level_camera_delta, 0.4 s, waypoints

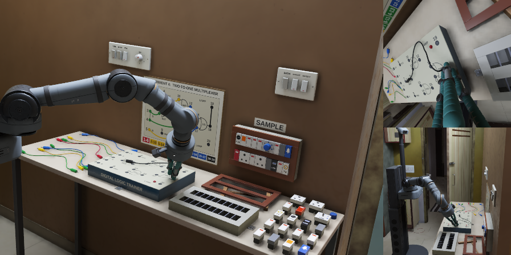R -22 609 1446, -9 85 51, 94 25 -25, 15. Base. Camera 682, 2 28 96, 100 -7 0

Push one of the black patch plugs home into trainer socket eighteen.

R500504500497500500510 B500500500
